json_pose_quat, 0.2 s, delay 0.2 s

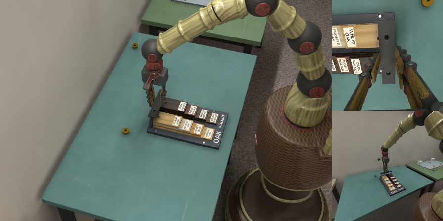R 627 -28 110, -3 -3 -100, 95 -30 -2, 31. Base. Camera 580 1215 1487, 1 -65 -76, -100 0 -1
{"arm": {"position": [0.627, -0.028, 0.110], "rotation": [0.002, 0.807, 0.591, -0.022], "gripper": 0.031}, "base": [0.000, 0.000, 0.000]}

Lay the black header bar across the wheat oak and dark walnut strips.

{"arm": {"position": [0.609, -0.028, 0.108], "rotation": [0.001, 0.807, 0.591, -0.023], "gripper": 0.000}}
